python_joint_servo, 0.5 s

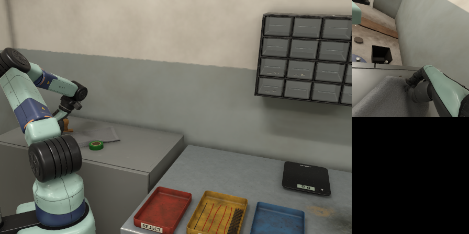R joints 72 -55 127 85 68 95 -148, 56 508 22, 0 0 -100, -99 -15 0, 0, tips 19 44 122, 20 60 126, 5 54 125, -13 50 122, -28 52 109. Camera -25 -921 624, 40 85 -34, 91 -42 2
arm.servo_j([1.263, -0.967, 2.216, 1.480, 1.191, 1.653, -2.577])
arm.gripper.move(0.000)
arm.move_thumb(0.019, 0.044, 0.122)
arm.move_index(0.020, 0.060, 0.126)
arm.move_middle(0.005, 0.054, 0.125)
arm.move_ring(-0.013, 0.050, 0.122)
arm.move_little(-0.028, 0.052, 0.109)

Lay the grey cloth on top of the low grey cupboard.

arm.servo_j([1.200, -0.940, 2.216, 1.536, 1.160, 1.639, -2.626])
arm.move_thumb(0.021, 0.078, 0.102)
arm.move_index(0.020, 0.033, 0.114)
arm.move_middle(0.005, 0.044, 0.119)
arm.move_ring(-0.013, 0.049, 0.122)
